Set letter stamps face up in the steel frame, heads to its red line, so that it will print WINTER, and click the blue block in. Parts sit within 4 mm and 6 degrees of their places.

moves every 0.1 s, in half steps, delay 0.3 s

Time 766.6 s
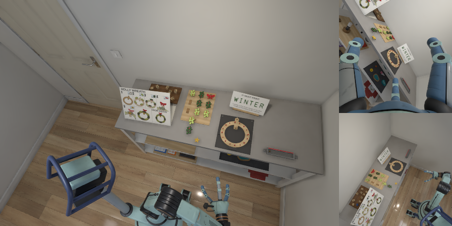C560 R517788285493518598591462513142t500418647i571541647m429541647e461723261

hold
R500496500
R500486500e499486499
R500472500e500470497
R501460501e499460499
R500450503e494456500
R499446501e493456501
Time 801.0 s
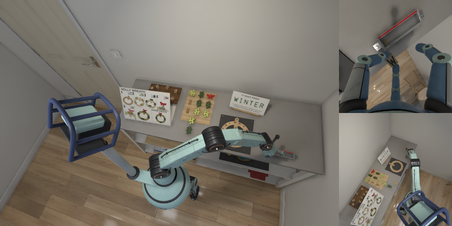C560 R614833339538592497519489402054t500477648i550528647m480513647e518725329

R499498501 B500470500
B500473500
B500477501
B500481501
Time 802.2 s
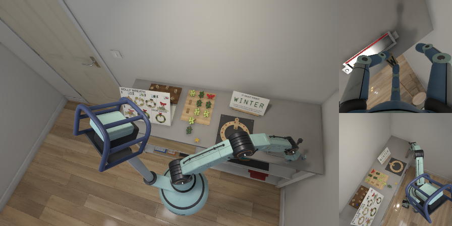C560 R641834331538592497519489403054t500477648i550528647m480513647e545726322

hold
hold
R513500507
R527502516
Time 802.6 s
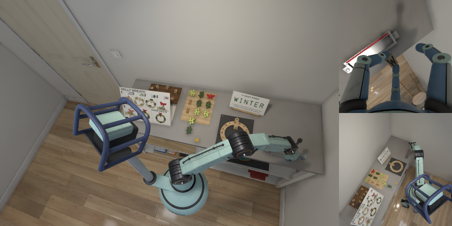C560 R641833332538592497519489403054t500477648i550528647m480513647e545725322

R529506519503500500500
R526510519
R524512516503500500500
R520518512503500500500
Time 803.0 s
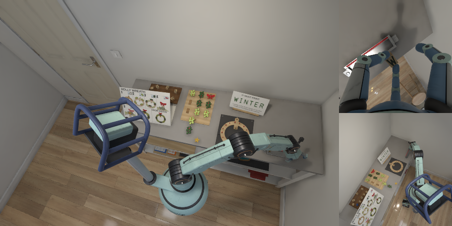C560 R645834334538592497519489403054t500477648i550528647m480513647e547728322

R514524509
R510528507
R504530504501500499500
R501530501
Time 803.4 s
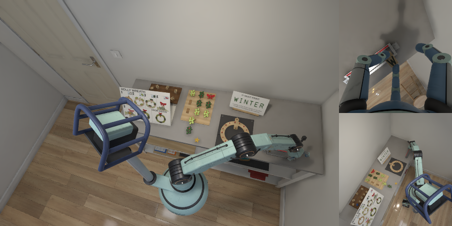C560 R649837337538593499519491402054t500477648i550528647m480513647e550735323

R500524500
R501516499
hold
R499504499
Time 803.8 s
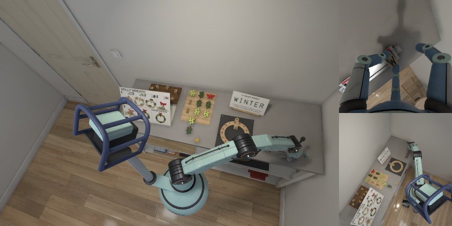C560 R650844338538592500519492402054t500477648i550528647m480513647e552740324

R497502497
R499502496499500501500
R500504500490500504500
R501506504483500505500
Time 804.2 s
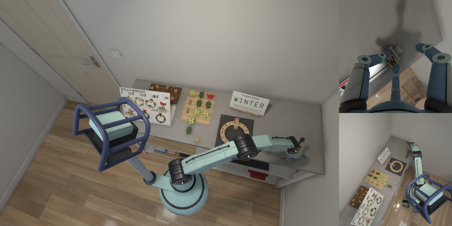C560 R650845337538592500519492402054t500477648i550528647m480513647e553741324

R503508506480500505500t500502498m500499499
R504508504483500505500t500503497
R506508503489500503500t500505496
R506504500t500506496m503497498
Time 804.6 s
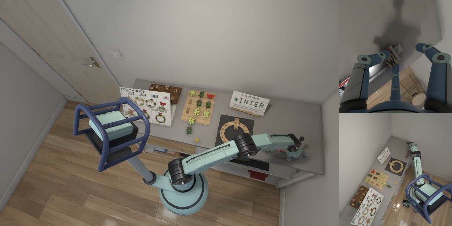C560 R650846338536593492520484403054t500476648i550528647m480512647e553743325

R504502499t500507497m504495498
Rt500507500m506494498
hold
hold
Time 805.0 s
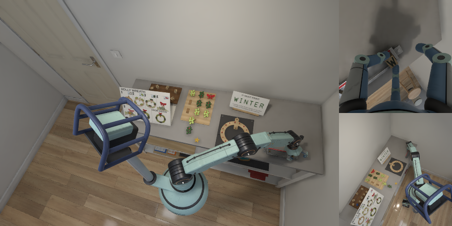C560 R651847338534593486520478405055t500477645i550528647m478513647e554748328

Rt500501500m501498500
Rt500500499m502496499
Rt500488500i490495500m492503500
Rt500485498i481490500m489505499
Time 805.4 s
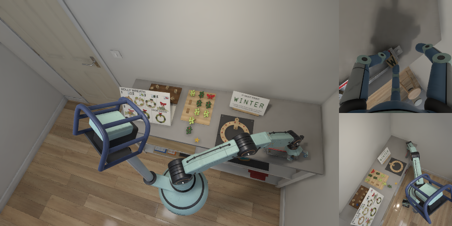C560 R651847338534593486520478405054t500477647i550528647m479513647e554748328

Rt500486497i482490499m491506498
Rt500485498i487493499m494505499
Rt500499500m499501500
Rt500505502i497498500
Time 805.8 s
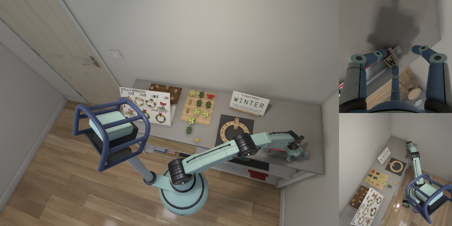C560 R651848338534593486520478405058t500465646i539522647m472516647e554748328

Rt500508502m502499501
Rt500505501m501499501
Rt500503500
hold
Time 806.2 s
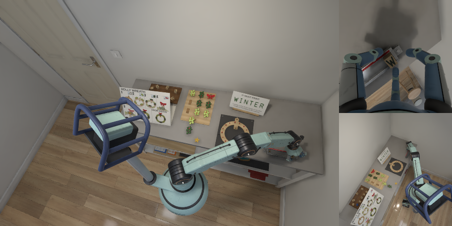C560 R651848338534593486520478405056t500462646i530517646m469518646e554749328

hold
R496478504
R486458511500496503500
R457454536499486504500
R427464559497478508500
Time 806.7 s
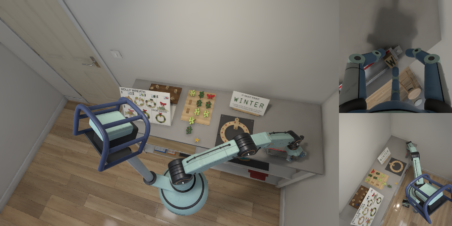C560 R651847338534593486520478405052t500466646i529517647m470517647e554749328

R408470575498472510500
R401478579498470510500
R399484580497468511500
R399488580497468511500
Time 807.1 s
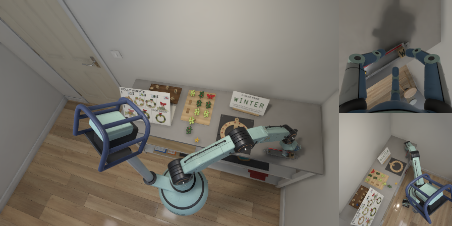C560 R640838347532594489532478408052t500466646i529517647m470517647e549736331

R398490579498468510500
R399492577498468510500
R398492579498468510500
R398494579500468508500
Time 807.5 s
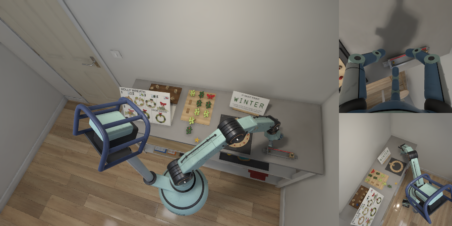C560 R618834365528596494555479419052t500466646i529517647m470517647e537723338

R397494580501468507500
R397494580501468507500
R398496579501468507500
R398498581501466507500
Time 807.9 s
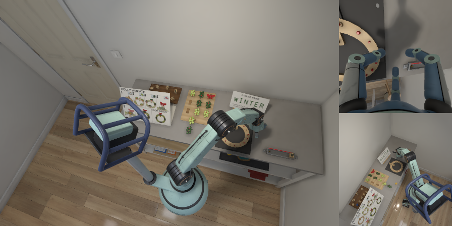C560 R596833382524597500574482435052t500466646i529517647m470517647e526715345

R399498580501466507500
R399498580501468507500
R399498580503468506500
R399500580504468504500
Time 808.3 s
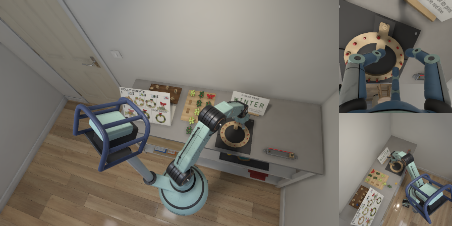C560 R573832399519598506588485455052t500466646i529517647m470517647e515710351

R401500581504468504500
R402500583504468504500
R402500583504466501500
R405500583504468501500
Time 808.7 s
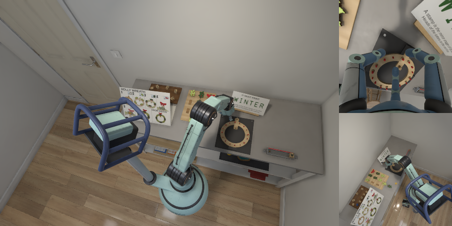C560 R551831416515598511597488477052t500466646i529517647m470517647e506708357

R404502584506468503500
R403502587506468503500
R406504587506470500500
R408504589506470500500
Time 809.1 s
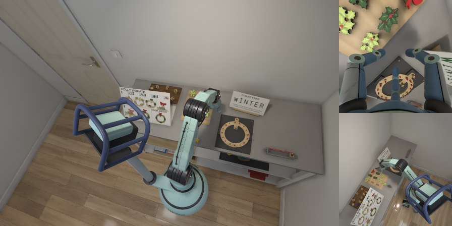C560 R529831435510598517599490501052t500466646i529517647m470517647e497710364

R411506589506470500500
R410506592507470499500
R412508593507472499500
R416510589507476499500
